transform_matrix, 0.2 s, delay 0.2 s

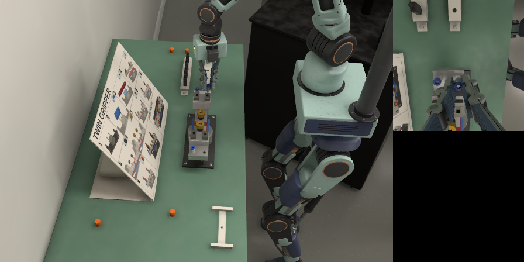R 388 -14 138, 0 0 -100, -96 -27 0, 13. Base. Camera 360 1154 1144, 4 -69 -73, -100 -7 1
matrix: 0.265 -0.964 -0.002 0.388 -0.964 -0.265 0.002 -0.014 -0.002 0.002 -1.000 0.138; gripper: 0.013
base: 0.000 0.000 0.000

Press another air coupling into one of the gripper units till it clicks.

matrix: 0.267 -0.964 -0.002 0.389 -0.964 -0.267 0.001 -0.014 -0.002 0.002 -1.000 0.126; gripper: 0.007
